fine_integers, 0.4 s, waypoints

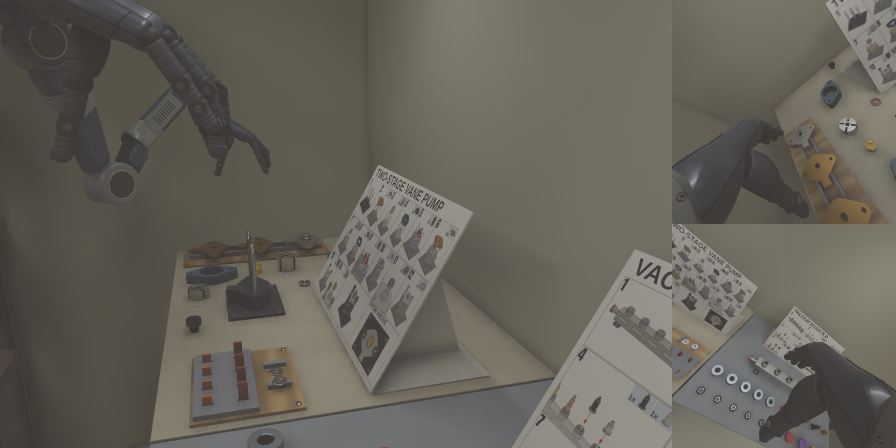R 327 -494 1255, 0 0 -100, 100 0 0, 96, tips 15 -12 123, 21 106 124, 4 106 125, -13 107 122, -28 104 102. L 451 404 1074, 0 2 -100, -100 0 0, 96, tips 15 12 123, 21 -106 124, 4 -106 125, -13 -107 122, -28 -104 102. Base. Camera 383 -959 1308, 21 94 -27, 97 -22 -2
32706,-49387,125451,-22191,-22198,5,9600,1492,-1203,12306,2112,10564,12424,394,10632,12532,-1255,10668,12163,-2815,10435,10223,45078,40360,107435,-22096,22098,273,9600,1506,1200,12308,2109,-10566,12423,401,-10620,12530,-1253,-10690,12154,-2814,-10438,10222,0,0,0

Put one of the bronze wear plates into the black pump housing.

32713,-49396,125476,-22201,-22206,2,9600,1492,-1200,12307,2112,10562,12425,393,10631,12533,-1256,10666,12164,-2816,10434,10224,43651,40984,106668,-22175,22190,-62,9600,1506,1200,12308,2109,-10566,12423,401,-10620,12530,-1253,-10690,12154,-2814,-10438,10222,-2,0,-4
